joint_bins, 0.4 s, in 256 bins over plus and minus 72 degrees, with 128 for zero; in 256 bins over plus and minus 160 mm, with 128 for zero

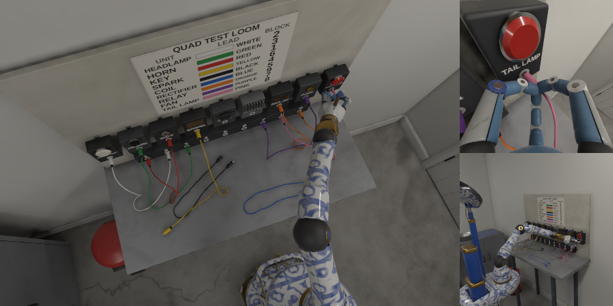R joints -13 46 -47 80 -4 4 156, 750 -295 183, 69 -60 -41, -72 -56 -40, 0, tips 0 -5 130, 8 5 134, -8 5 134. Torso joints 477. Base. Camera 325 255 1225, 30 -10 -95, -31 -95 0

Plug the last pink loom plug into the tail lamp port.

128 128 128 127 128 129 128 30 128 128 128 128 128 128 128 128 128 128 128 128 128
